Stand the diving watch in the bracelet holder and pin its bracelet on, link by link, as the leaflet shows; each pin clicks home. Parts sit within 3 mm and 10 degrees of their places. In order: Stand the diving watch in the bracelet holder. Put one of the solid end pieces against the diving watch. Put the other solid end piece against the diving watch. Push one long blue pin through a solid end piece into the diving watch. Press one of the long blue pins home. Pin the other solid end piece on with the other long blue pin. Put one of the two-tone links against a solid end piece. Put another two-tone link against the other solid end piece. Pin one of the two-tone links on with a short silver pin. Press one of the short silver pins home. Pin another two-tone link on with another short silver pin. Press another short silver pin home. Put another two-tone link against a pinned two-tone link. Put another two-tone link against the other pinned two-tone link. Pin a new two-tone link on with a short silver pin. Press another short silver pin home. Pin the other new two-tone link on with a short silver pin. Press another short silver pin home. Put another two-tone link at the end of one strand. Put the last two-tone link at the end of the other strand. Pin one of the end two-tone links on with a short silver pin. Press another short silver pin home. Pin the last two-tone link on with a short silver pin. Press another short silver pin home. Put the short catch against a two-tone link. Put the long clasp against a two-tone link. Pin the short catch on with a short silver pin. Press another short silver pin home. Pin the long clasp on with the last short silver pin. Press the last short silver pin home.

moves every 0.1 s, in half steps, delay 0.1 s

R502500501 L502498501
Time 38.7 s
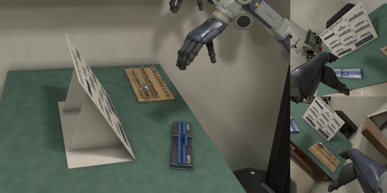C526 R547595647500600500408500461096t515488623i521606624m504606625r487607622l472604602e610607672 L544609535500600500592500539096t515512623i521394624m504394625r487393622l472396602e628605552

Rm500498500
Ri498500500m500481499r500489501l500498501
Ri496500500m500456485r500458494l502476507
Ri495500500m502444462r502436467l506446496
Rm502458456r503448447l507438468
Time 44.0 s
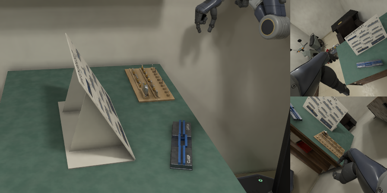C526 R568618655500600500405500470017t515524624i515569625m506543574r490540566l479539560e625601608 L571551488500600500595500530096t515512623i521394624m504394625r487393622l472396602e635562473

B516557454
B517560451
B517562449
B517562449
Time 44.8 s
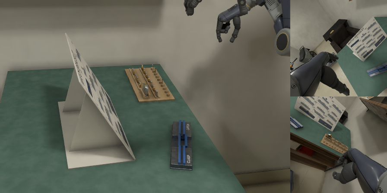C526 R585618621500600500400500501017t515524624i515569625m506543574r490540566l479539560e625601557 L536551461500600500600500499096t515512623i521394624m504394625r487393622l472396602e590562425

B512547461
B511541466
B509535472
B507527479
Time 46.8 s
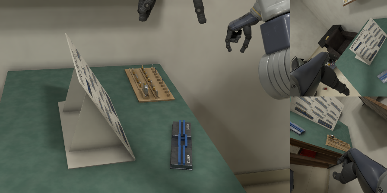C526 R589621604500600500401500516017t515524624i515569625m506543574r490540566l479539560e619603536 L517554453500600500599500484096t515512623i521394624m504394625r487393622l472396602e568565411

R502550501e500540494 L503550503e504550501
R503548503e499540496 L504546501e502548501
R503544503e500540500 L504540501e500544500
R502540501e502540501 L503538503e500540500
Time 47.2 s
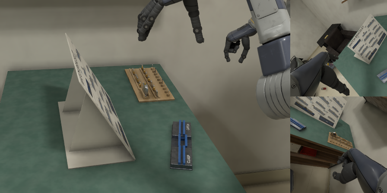C526 R589632604500600500401500516017t515524624i515569625m506543574r490540566l479539560e619612535 L517565453500600500599500484096t515512623i521394624m504394625r487393622l472396602e568576411

R502538501e502540501 L501538502e498540499
R502538501e499542502 L502538501e498538499
R502540501e499544502 L504538501e498540499
R501542502e501544502 L504540501e498542499
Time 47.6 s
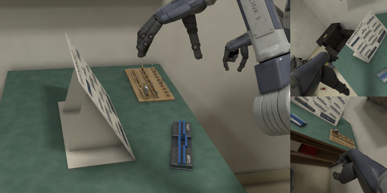C526 R589641603500600500401500516017t515524624i515569625m506543574r490540566l479539560e619621535 L517573453500600500599500484096t515512623i521394624m504394625r487393622l472396602e568584411

R503542503e502542501 L503540503e499542502
R504538501e500540500 L501538502e498538499
R502530501e500544506 L501528502e494530498
R502516501e502534509 L502514501e494518498
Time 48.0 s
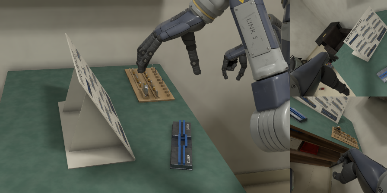C526 R590651603500600500401500516017t515524624i515569625m506543574r490540566l479539560e619633535 L517583453500600500599500484096t515512623i521394624m504394625r487393622l472396602e568595411

hold
hold
hold
hold
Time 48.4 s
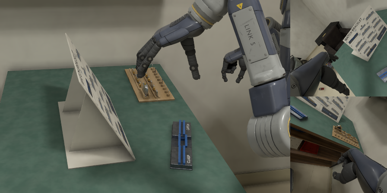C526 R590652604500600500401500516017t515524624i515569625m506543574r490540566l479539560e620634536 L517584453500600500599500484096t515512623i521394624m504394625r487393622l472396602e567595411

hold
R501494502
R502484501e513508514
R502470501e524514527
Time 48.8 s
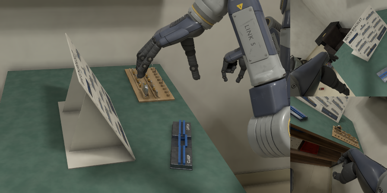C526 R590650603500600500401500516017t515524624i515569625m506543574r490540566l479539560e621635537 L517584453500600500599500484096t515512623i521394624m504394625r487393622l472396602e567596411

R501460502e525518540
R501466502e519516538
R502478501e514510526
R502488501
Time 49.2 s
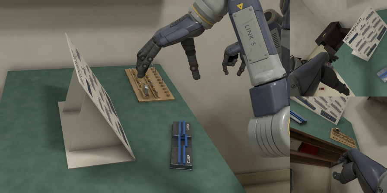C526 R589643604500600500401500516017t515524624i515569625m506543574r490540566l479539560e625638544 L517584453500600500599500484096t515512623i521394624m504394625r487393622l472396602e567596411

hold
L504500501
hold
hold
R499502504
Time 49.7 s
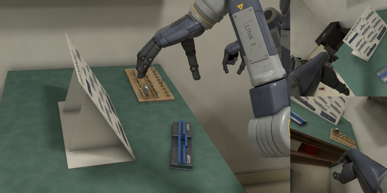C526 R589643604500600500401500516017t515524624i515569625m506543574r490540566l479539560e625639545 L517585453500600500599500484096t515512623i521394624m504394625r487393622l472396602e568596411

R490504508500498500500
R477504515501494502500
R463506521501492502500
R450508526501490502500
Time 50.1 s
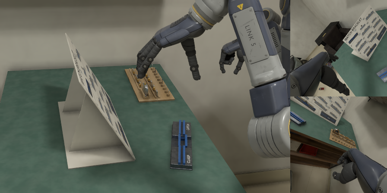C526 R584644606499600501401499512017t515524624i515569625m506543574r490540566l479539560e627640550 L517585453500600500599500484096t515512623i521394624m504394625r487393622l472396602e568596411

R433508528501488502500
R419506526501486502500
R404504518501484502500
R392502509504484501500
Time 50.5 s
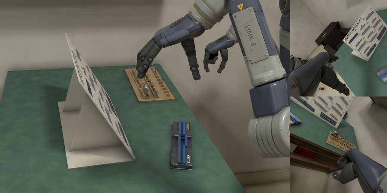C526 R567645611499600501400499502017t515524624i515569625m506543574r490540566l479539560e629643568 L517584453500600500599500484096t515512623i521394624m504394625r487393622l472396602e568596411

R385502498504484501500
R381500489506484502500
R380498478508484502500
R383496467508486500500
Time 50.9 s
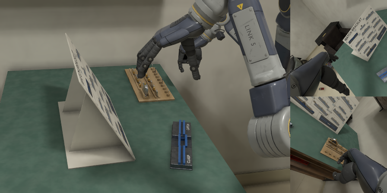C526 R544645610500600505400500491017t515524624i515569625m506543574r490540566l479539560e625641584 L517584453500600500599500484096t515512623i521394624m504394625r487393622l472396602e568596411

R389494460510488501500
R399492459510490503500e439468556
R412490458509492505500e444466547
R425490462509494505500e447468536
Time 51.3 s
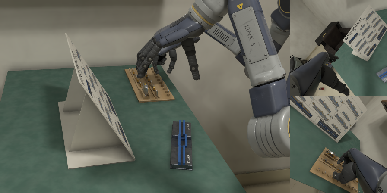C526 R518644601499599512402502482017t515524624i515569625m506543574r490540566l479539560e609633602 L517585453500600500599500484096t515512623i521394624m504394625r487393622l472396602e568596411

R441490466507494504500e454474525
R455492474505496505500e464478517
R472494482503498505500
R488496491
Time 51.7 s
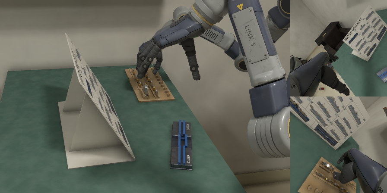C526 R508643596497599517402501479017t515524624i515569625m506543574r490540566l479539560e602629606 L517585453500600500599500484096t515512623i521394624m504394625r487393622l472396602e568596410

hold
hold
R503508503500500500500
R502518501
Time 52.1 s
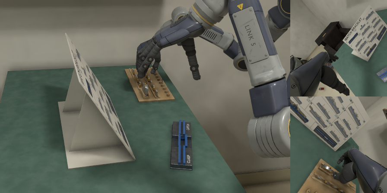C526 R507643595496599517402500479017t515524624i515569625m506543574r490540566l479539560e601628606 L517584453500600500599500484096t515512623i521394624m504394625r487393622l472396602e568596410

R502522501
R502520501
R504512501
hold
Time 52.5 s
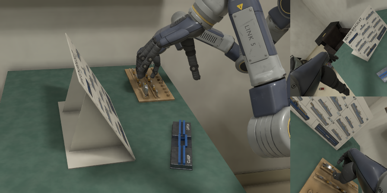C526 R507647595497599517402500479017t515524624i515569625m506543574r490540566l479539560e603630605 L517585453500600500599500484096t515512623i521394624m504394625r487393622l472396602e568596410

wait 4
R500498500
hold
hold
hold
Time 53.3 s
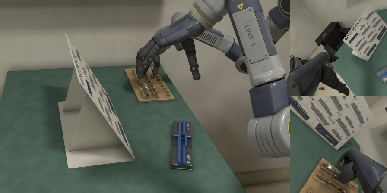C526 R507647595497599517402500479017t515524624i515569625m506543574r490540566l479539560e602630605 L517585453500600500599500484096t515512623i521394624m504394625r487393622l472396602e568596410

R502506501
R500514500
R500522500500498500500
R500526500
R500528500
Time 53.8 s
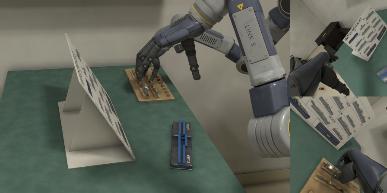C526 R506650595496598517402500478017t515524624i515569625m506543574r490540566l479539560e603630604 L517585453500600500599500484096t515512623i521394624m504394625r487393622l472396602e568596410

R502524501
R502520501
R502516501
R502508501
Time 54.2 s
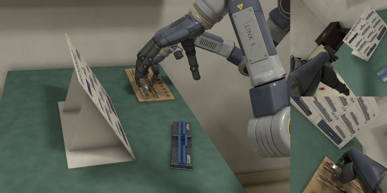C526 R506656595497599517403500478017t515524624i515569625m506543574r490540566l479539560e605632602 L517585453500600500599500484096t515512623i521394624m504394625r487393622l472396602e568596410

hold
hold
Rt500505500i500496500
Rt500506500i500495500
Rt500506500i500495500
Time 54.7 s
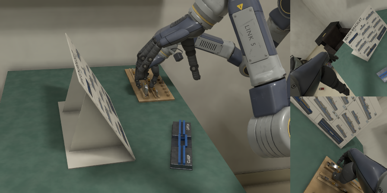C526 R506657595496599517403500478014t515526624i515568625m506543574r490540566l479539560e605632602 L517585453500600500599500484096t515512623i521394624m504394625r487393622l472396602e568596410

Rt500505500i500495500
Rt500504500i500495500
Rt500504500i501495500
Rt500504500i501494500
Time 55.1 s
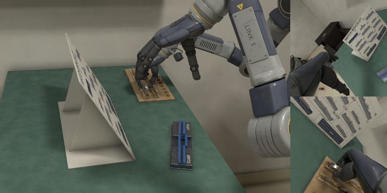C526 R506657595496599517403500478006t515532624i515562626m506543574r490540566l479539560e605632602 L517585453500600500599500484096t515512623i521394624m504394625r487393622l472396602e568596410

Rt500504500i501495500
Rt500501500i500499500
Rt501507497i501493497m500500499r500500499l500500499
Rt501514495i502487495m500500497r500500497l500500497
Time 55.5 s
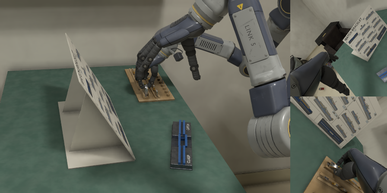C526 R506657595496599517403500478002t515534625i516559626m506543574r490540566l479539560e605632602 L517585453500600500599500484096t515512623i521394624m504394625r487393622l472396602e568596410

Rt502517493i503483493l501500497
Rm500500497r500500497
Rm500500497r500500497l501501498
Rt501515495m500500497l501500498
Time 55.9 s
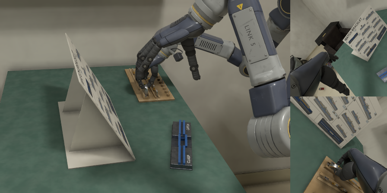C526 R506657595496599517403500478000t516536624i517558625m506544571r490540563l479540557e605632602 L517585453500600500599500484096t515512623i521394624m504394625r487393622l472396602e568596410

Rm500500497r500500497l500500498
Rm500500497r500500497l500500498
R502496501
R502488501m500500497r500501497l500501498
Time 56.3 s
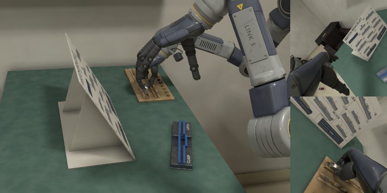C526 R506657595496599517403500478000t516536624i517558625m506544568r490540560l479540554e605632602 L517585453500600500599500484096t515512623i521394624m504394625r487393622l472396602e568596410

R502476501
R505458497m500500497l500501498
R507444489e483484518
R513446466500504500500m500501498r500501499
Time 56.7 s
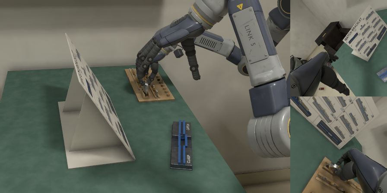C526 R506650594496599517402500478000t515536624i517558625m506544564r490541557l478541552e603630604 L517585453500600500599500484096t515512623i521394624m504394625r487393622l472396602e568596410

R522456442500506500500
R528474418500508500500
R533486405500510500500t503516495r499501499l500501499
R535494400500510500500
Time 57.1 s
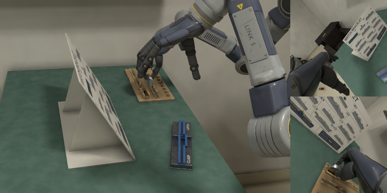C526 R511643580497599517401500483000t515536624i517558625m506545563r490542557l478541551e601631600 L517585453500600500599500484096t515512623i521394624m504394625r487393622l472396602e568596411

R534498402500510500500
R534500402500510500500e478502473
R534500402500510500500e472498474
R534498402500510500500e465494468
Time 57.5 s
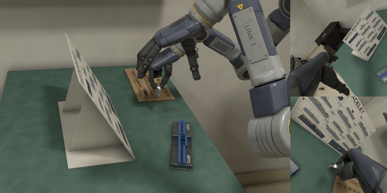C526 R518642558498598517400500491000t515536624i517558625m506545563r490542556l478542551e597633593 L517585453500600500599500484096t515512623i521394624m504394625r487393622l472396602e568596410

R536498402501512498500
R536498402501512498500
R534498402498510499500
R534498402498510499500
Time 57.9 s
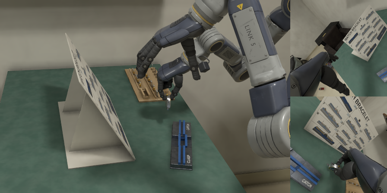C526 R526642537500598518400500499000t515536624i517558625m506545563r490542556l478542551e588631583 L517585453500600500599500484096t515512623i521394624m504394625r487393622l472396602e568596411

R536502404500510500500
R532508411500508500500
R528516425498508499500e478486451
R520528449
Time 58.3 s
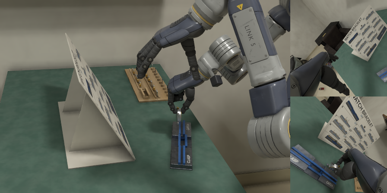C526 R533644516501598518400500506000t515536624i517558625m506545563r490542556l478542551e581628571 L517585453500600500599500484096t515512623i521394624m504394625r487393622l472396602e568596411

R511538474500502500500
R506536491
R504524499
R504512501t504516494r500501500
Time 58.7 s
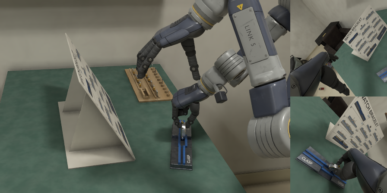C526 R535651511502598518400501508000t515536624i517558625m506545563r490542556l478542551e583629569 L517585453500600500599500484096t515512623i521394624m504394625r487393622l472396602e568596411

hold
hold
R501498502
hold
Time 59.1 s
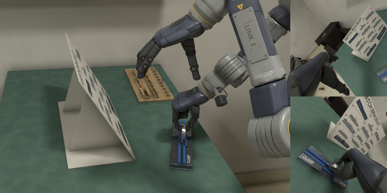C526 R535652510502598517400501508000t517536624i517558625m506545563r490543556l478542551e584629570 L517585453500600500599500484096t515512623i521394624m504394625r487393622l472396602e568596411

hold
R501498502
hold
R501498502
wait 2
R505504503501502502500
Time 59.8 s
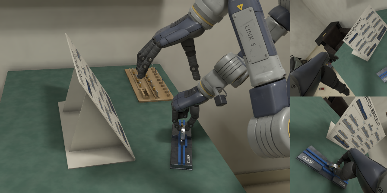C526 R535652511502598517400501508000t517536624i517558625m506545563r490543556l478542551e584629570 L517585453500600500599500484096t515512623i521394624m504394625r487393622l472396602e568596411

R507510504503502503500
R507518504
R503520503
R501514502500502494500
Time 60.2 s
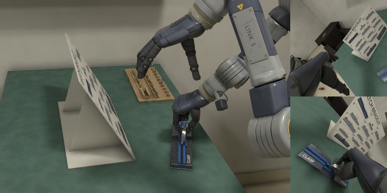C526 R535656511501598519400499509000t517536624i517558625m506545563r490543556l478542551e585630570 L517585453500600500599500484096t515512623i521394624m504394625r487393622l472396602e568596411

R500508500499500489500
R500506500
R502506501499500496500t501512496i501488496
Rt500504499i500496499
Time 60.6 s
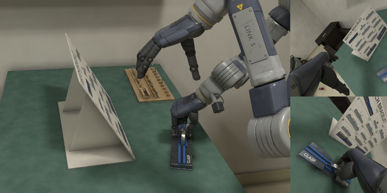C526 R535658511506598519401505509000t517536624i517558625m506545563r490543556l478542551e585630570 L517585453500600500599500484096t515512623i521394624m504394625r487393622l472396602e568596411

Rt500499500i500501500
Rt500498500i500502500
R501502502t500497500i500503500 L501498502
Rt500496500i500504500
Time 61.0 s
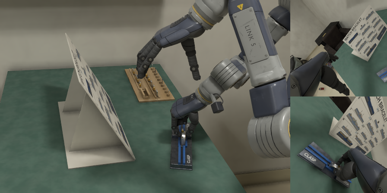C526 R535658511507598518401506509003t516534624i517560626m506545563r490543556l478542551e585630569 L517585453500600500599500484096t515512623i521394624m504394625r487393622l472396602e568596411

Rt500491500i499509500m500499505r500498503l500498503
Rm500499504r500497504l501497504
Rt499494500m500500506r500499504l500499504
Ri499501500m500500506r500499507l501499503
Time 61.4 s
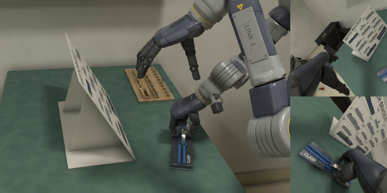C526 R535658511507598518401506509016t516525624i516569626m506544567r490541560l478540554e585630570 L517584453500600500599500484096t515512623i521394624m504394625r487393622l472396602e568596411

Ri499500500m500500506
Rm500500505l500500502
Rm500500502r500500502l500500502
Rm500500502
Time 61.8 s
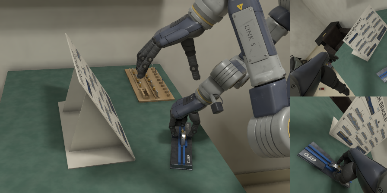C526 R535658511507598518401506509017t515524624i515569626m506543574r490540566l478540558e585630570 L517584453500600500599500484096t515512623i521394624m504394625r487393622l472396602e568596411

Rm500500501l501500502
R501496502t500504500i500495500l501499502
R501488502t500505500i500494500
R501478502i500494500
R501470513500498500500t500504500
R496464530499496502500t500504499i501494499m500500499
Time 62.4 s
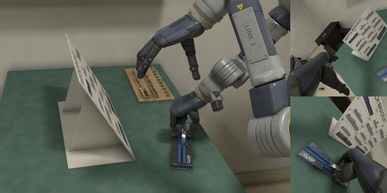C526 R535656511507598518401505509010t515528624i515564626m506543574r490540566l479539559e584630569 L517585453500600500599500484096t515512623i521394624m504394625r487393622l472396602e568596411

R489470557499494502500t500502500i500499500m499500500e506504539
R485480581499492502500m499500500e522510556
R483490597499490502500m500500501e540518560
R481496603499490502500e551520557
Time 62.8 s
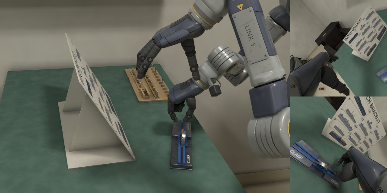C526 R533650522505598518400504505006t516531624i516561626m506543574r490540566l479539559e586631577 L517585453500600500599500484096t515512623i521394624m504394625r487393622l472396602e568596411

R480498604499490502500
R480498604501488502500
R481500603501488502500
R479500602499490502500
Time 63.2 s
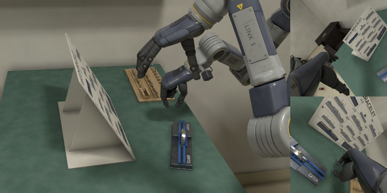C526 R528649545502598518400503496007t515531624i515562626m506543575r490540566l479539559e599635588 L517584453500600500599500484096t515512623i521394624m504394625r487393622l472396602e568596411

R479500604499490502500
R480500604499488502500e532500527
R481500603499488502500
R481498603499490502500
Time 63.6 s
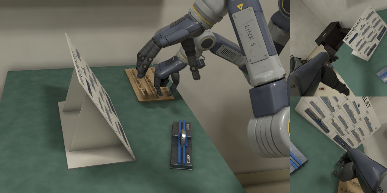C526 R523650567500598518401502488007t515531624i515562626m506543575r490540566l479539559e609637593 L517585453500600500599500484096t515512623i521394624m504394625r487393622l472396602e568596411

R480500598499490502500
R482504590499490502500
R487510571499492502500
R493516550
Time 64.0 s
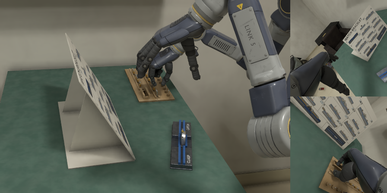C526 R518650588497598517402501480007t515531624i515562626m506543575r490540566l479539559e612635599 L517584453500600500599500484096t515512623i521394624m504394625r487393622l472396602e568596411

R498518524500498500500
R500518506
R502512499
hold
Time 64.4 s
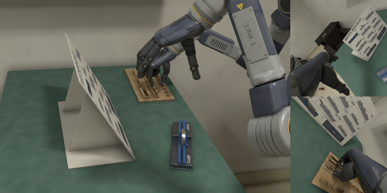C526 R517654595497599517403501478007t515531624i515562626m506543575r490540566l479539559e613636599 L517584453500600500599500484096t515512623i521394624m504394625r487393622l472396602e568596411

hold
hold
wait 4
R501506498
R502516499499500502500
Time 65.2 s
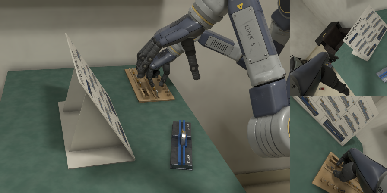C526 R517655595497598517403500478007t515531624i515562626m506543575r490540566l479539559e613636599 L517584453500600500599500484096t515512623i521394624m504394625r487393622l472396602e568596411

R502522501
R502524501
R502522501
R504518501
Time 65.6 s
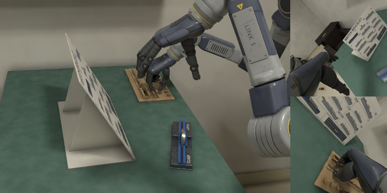C526 R517660594496599517403500478007t515531624i515562626m506543575r490540566l479539559e616637596 L517584453500600500599500484096t515512623i521394624m504394625r487393622l472396602e568596411

R502508501
R502502501
hold
Rt500504500i501495500
Rt500505500i501494500
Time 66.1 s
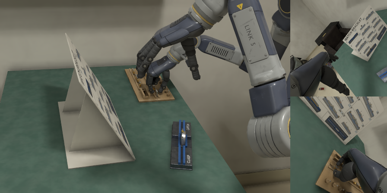C526 R517661595496598517403500478006t516531624i516561626m506543575r490540566l479539559e616637596 L517584453500600500599500484096t515512623i521394624m504394625r487393622l472396602e568596411

Rt500505500i501494500
Rt499505500i500494500
Rt499504500i500494500
Rt499505500
